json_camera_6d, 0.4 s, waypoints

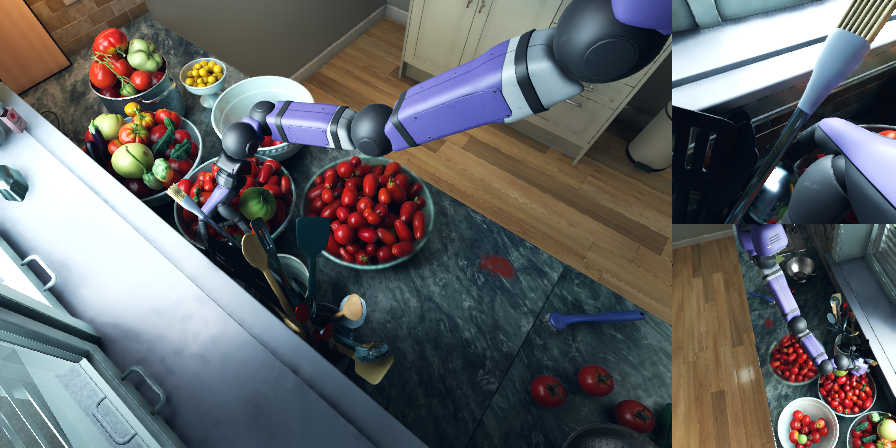R -248 41 868, 30 88 36, -95 25 18, 84, tips 15 -2 122, 23 97 121, 7 97 123, -8 32 78, -18 33 70. Base. Camera 929, -1 -50 -86
{"arm": {"position": [-0.248, 0.041, 0.868], "rotation": [-0.068, 0.401, -0.914, -0.952, 0.247, 0.179], "gripper": 0.084, "thumb": [0.015, -0.002, 0.122], "index": [0.023, 0.097, 0.121], "middle": [0.007, 0.097, 0.123], "ring": [-0.008, 0.032, 0.078], "little": [-0.018, 0.033, 0.070]}, "base": [0.000, 0.000, 0.000]}

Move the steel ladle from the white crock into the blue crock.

{"arm": {"position": [-0.244, 0.055, 0.874], "rotation": [-0.068, 0.401, -0.914, -0.953, 0.246, 0.178], "gripper": 0.084, "thumb": [0.015, -0.002, 0.122], "index": [0.023, 0.097, 0.121], "middle": [0.007, 0.097, 0.123], "ring": [-0.008, 0.032, 0.078], "little": [-0.018, 0.033, 0.071]}, "base": [0.000, 0.000, 0.000]}
